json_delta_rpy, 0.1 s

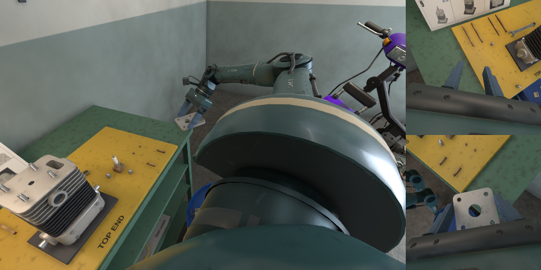R 403 -545 92, 33 55 -77, 86 -51 0, 81. L 453 210 166, 58 -34 -75, -50 -86 0, 40. Base. Head -62 41. Camera 70 -74 513, 36 -66 -66, -88 -47 0

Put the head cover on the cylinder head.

{"right": {"grip": 0.65}, "base": {"forward": -0.2, "left": 0.0, "turn_left": -1.8}}
